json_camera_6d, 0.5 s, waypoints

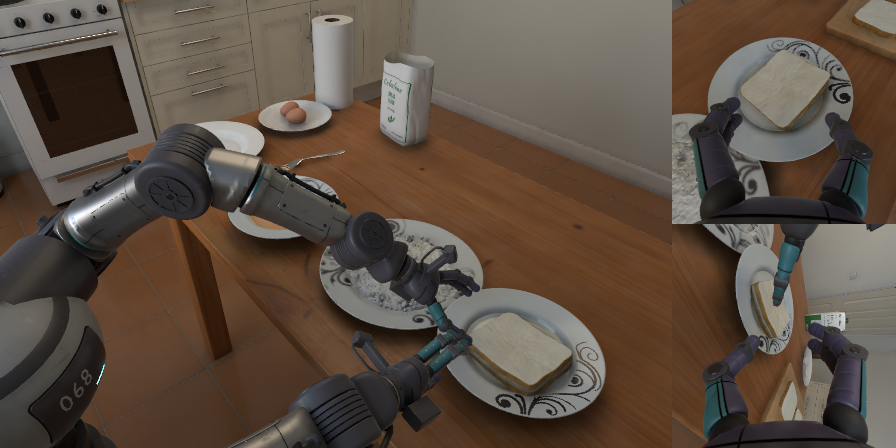R 120 153 524, 71 -9 70, 36 -81 -47, 40, tips 0 -26 96, 8 25 97, -8 25 97. L 170 114 616, 81 54 21, -26 66 -71, 70, tips 0 41 96, 8 -40 97, -8 -40 97. Camera 559, -2 -80 -60
{"right": {"position": [0.120, 0.153, 0.524], "rotation": [-0.607, -0.585, 0.538, 0.359, -0.806, -0.471], "gripper": 0.040, "thumb": [0.000, -0.026, 0.096], "index": [0.008, 0.025, 0.097], "middle": [-0.008, 0.025, 0.097]}, "left": {"position": [0.170, 0.114, 0.616], "rotation": [0.518, -0.520, -0.679, -0.262, 0.659, -0.705], "gripper": 0.070, "thumb": [0.000, 0.041, 0.096], "index": [0.008, -0.040, 0.097], "middle": [-0.008, -0.040, 0.097]}}

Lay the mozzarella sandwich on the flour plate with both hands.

{"right": {"position": [0.121, 0.167, 0.535], "rotation": [-0.607, -0.585, 0.537, 0.359, -0.805, -0.472], "gripper": 0.041, "thumb": [0.000, -0.026, 0.096], "index": [0.008, 0.025, 0.097], "middle": [-0.008, 0.025, 0.097]}, "left": {"position": [0.172, 0.130, 0.628], "rotation": [0.518, -0.520, -0.679, -0.262, 0.659, -0.705], "gripper": 0.070, "thumb": [0.000, 0.040, 0.096], "index": [0.008, -0.041, 0.096], "middle": [-0.008, -0.041, 0.096]}}
